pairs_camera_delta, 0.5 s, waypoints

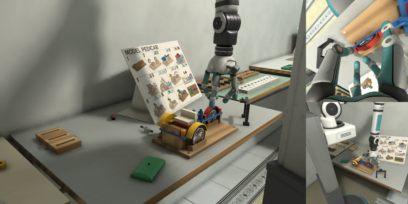R 233 -16 937, -3 95 30, -71 -23 67, 32, tips 0 -24 147, 90 -29 145, 14 20 146, -14 19 146, -70 -23 149. Base. Camera 388, 0 -95 -31

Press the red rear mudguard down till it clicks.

position x=-5 y=+2 z=-4 grip=-7 thumb thumb_x=+0 thumb_y=+6 thumb_z=-1 index index_x=+23 index_y=-8 index_z=-16 middle middle_x=-3 middle_y=-4 middle_z=+0 ring ring_x=+2 ring_y=-3 ring_z=+0 little little_x=-42 little_y=-14 little_z=-20 | base forward=+0 left=+0 turn_left=+0.0
